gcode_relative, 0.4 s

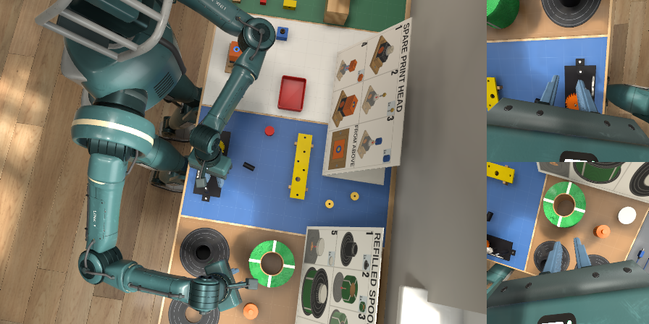R 378 -488 172, 29 17 -94, 50 -87 0, 24. L 268 -230 90, 11 -32 -94, -96 22 -19, 34. Base. Camera 382 -445 1368, -3 22 -98, 99 16 1

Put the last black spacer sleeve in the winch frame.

T2 G91 G1 X12.6 Y11.9 Z-2.1 A6.1 B-5.5 C-12.9 S34.0
